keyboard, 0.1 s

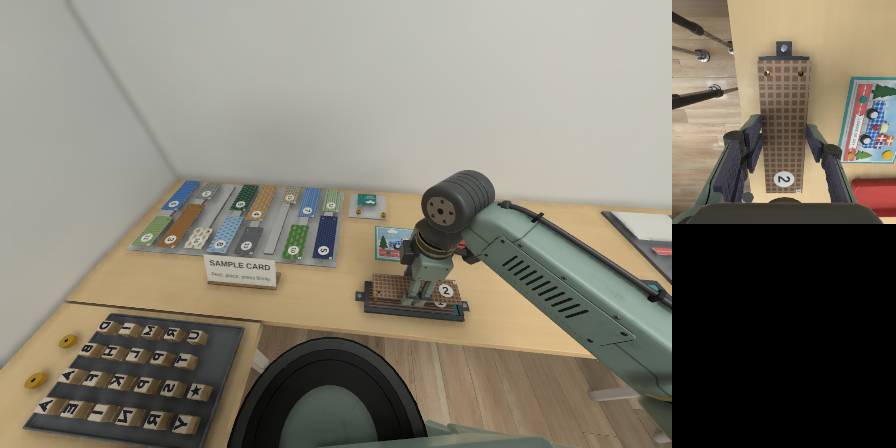R 165 451 230, 0 100 0, 10 0 99, 55. Base. Head -4 48. Camera 1334, 0 74 67, 100 0 0

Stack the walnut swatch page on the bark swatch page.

> f1 x7
